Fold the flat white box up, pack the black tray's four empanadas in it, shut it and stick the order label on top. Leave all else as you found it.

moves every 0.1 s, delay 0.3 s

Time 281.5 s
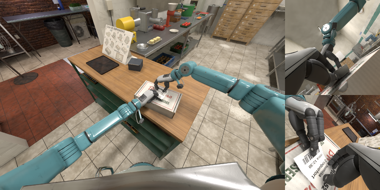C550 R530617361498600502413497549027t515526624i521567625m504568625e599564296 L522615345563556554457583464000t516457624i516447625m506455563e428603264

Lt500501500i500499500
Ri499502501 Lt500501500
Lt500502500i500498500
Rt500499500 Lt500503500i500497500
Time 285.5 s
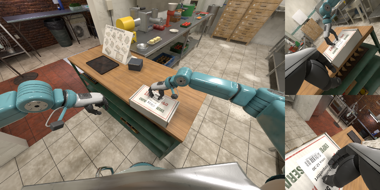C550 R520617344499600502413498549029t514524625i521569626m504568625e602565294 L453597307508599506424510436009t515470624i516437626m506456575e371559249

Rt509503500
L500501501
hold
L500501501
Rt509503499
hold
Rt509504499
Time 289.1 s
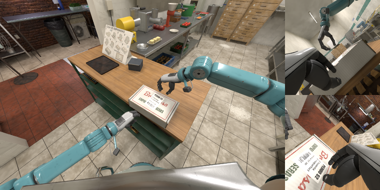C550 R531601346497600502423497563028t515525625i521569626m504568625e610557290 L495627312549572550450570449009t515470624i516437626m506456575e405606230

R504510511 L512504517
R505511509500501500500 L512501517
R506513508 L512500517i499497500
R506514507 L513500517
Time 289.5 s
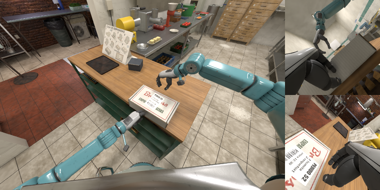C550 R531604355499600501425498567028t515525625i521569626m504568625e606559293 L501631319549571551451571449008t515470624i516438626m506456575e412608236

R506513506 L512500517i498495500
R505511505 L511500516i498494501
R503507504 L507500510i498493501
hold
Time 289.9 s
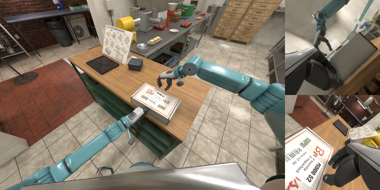C550 R533610358498600501426498567028t515525625i521569626m504568625e605561293 L506631326549571551451571449007t515470624i516440624m506456575e417609243

Li499494501
hold
Li499496501
hold
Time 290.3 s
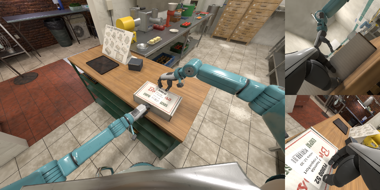C550 R534612359498600501426498567028t515525625i521569626m504568625e605562293 L508631329549571551451570449009t515470624i515437625m506456575e419609245

R499503500
R497510501500499500500 Li499498501
R496514501500498500500
R498513500 Li499499501
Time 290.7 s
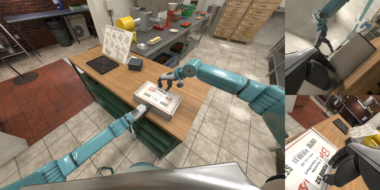C550 R534612359499600501426498567028t515525625i521569626m504568625e605562293 L508631329549571551451571449010t515470624i515435626m506456575e419609245

R497509498
R494505493 Li500499500
R490503489 Li500500499
R490504488
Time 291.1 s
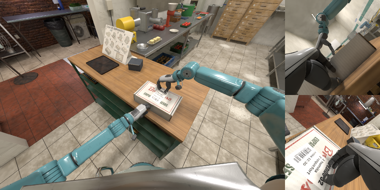C550 R533617359498600501425498566028t515525625i521569626m504568625e603564293 L508631329549571551451571449009t515470624i515435626m506456575e419609245

R490504488 Li500501499
R490504487t502499500 Li500501500
R489504487t503499500
R489504487e500501500
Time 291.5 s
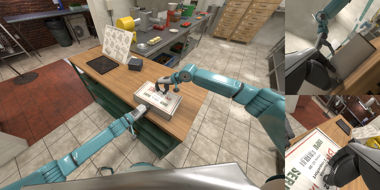C550 R529617356499600501425498566027t513526624i521569626m504568625e603565293 L508631329549571551451571449009t515470624i515436625m506456575e419609245

R489505487t504499501e499501500
R490505488
R489505487t505498501
R489505486
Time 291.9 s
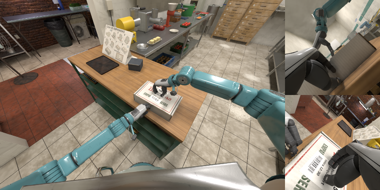C550 R525618351499600501425498566027t513526624i521569626m504568625e603565293 L508631329549571551451571449009t515470624i515436626m506456575e419609245

R489505487
R490506487t505498500
R492506489
R495505493
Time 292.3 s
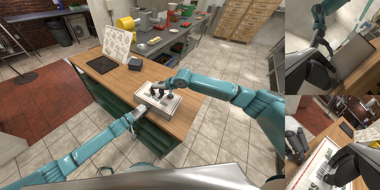C550 R521618346499600501425498566028t514526624i521569626m504568625e602567293 L508632329549571551451571449009t515470624i515436626m506456575e419609245

hold
hold
Rt503499501
R500499498t503492501i500506500m500507500 Lt500505500i500495500
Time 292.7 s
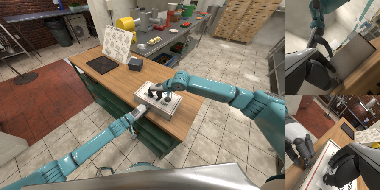C550 R518618343499600501425498566028t516525624i521569626m504568625e601567293 L508632329549571551451571449009t515470624i515436626m506456575e419609245

R500488498t503485501i500511500m500513500 Lt500510500i500490500
R500475499t501478500i500515500m500516500 L498498497t500515500i500485500
R501468498t497488500m500510500 L492494489i500485500
R507469489501498501500t496496500 L486490482i500487500
R515471473502494502500t497502500 L482489478i500495500
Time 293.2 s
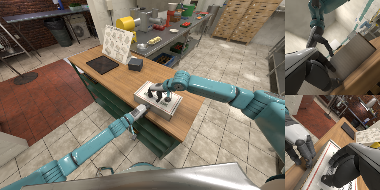C550 R518615342499600501425498566046t519516625i521576626m504577625e602565293 L508631329549571551451570449017t515476625i515432625m506456575e418609245

R523473458502491503500 L478485479498500502500i499500500
R528474449502489504500 L470480484494501507500i500502500
R527477451502489503500 L461474488490502511500i500502500
R521483462501492502500 L452469489486503514500
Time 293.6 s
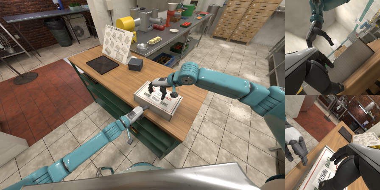C550 R522602335496600503421495562061t516508625i521584626m504584625e612560287 L502627321549571550450570449033t515485624i515418625m506456575e409607238

R513489476500495502500 L447467489484504516500
R506496489 L445466489484504517500
R501499497500499500500 L447466490484503517500
L449467491484503517500
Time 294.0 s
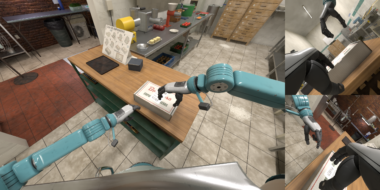C550 R532593317492600506414490551060t515509625i521584626m504584625e624553274 L484616315537585537439552441033t515486624i515420625m506456575e386586248

L455471492486503515500
L466478494490503510500
L479486496493502506500
hold
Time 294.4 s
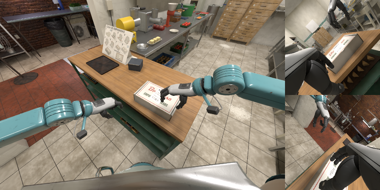C550 R533592315491599506414490549060t515509625i521584626m504584625e625552273 L461603310516598515427522435033t515486624i515420625m506456575e373561250

L498498501
hold
hold
hold
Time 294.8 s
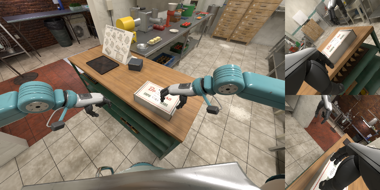C550 R533592315491599505414490549060t515509625i521584626m504584625e625552273 L453598308508599507424511436033t515486624i515420625m506456575e371556249

hold
hold
hold
hold
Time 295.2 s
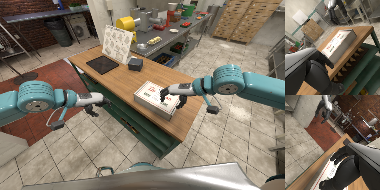C550 R533592315491599505414490549060t515509625i521584626m504584625e625552273 L453598308508599507424511436033t515486624i515420625m506456575e371556249

hold
hold
hold
hold
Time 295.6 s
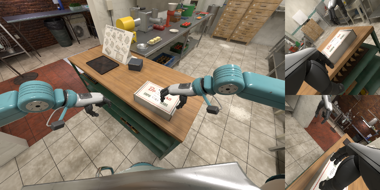C550 R533592315491599505414490549060t515509625i521584626m504584625e625552273 L453598308508599507424511436033t515486624i515420625m506456575e371556249

done
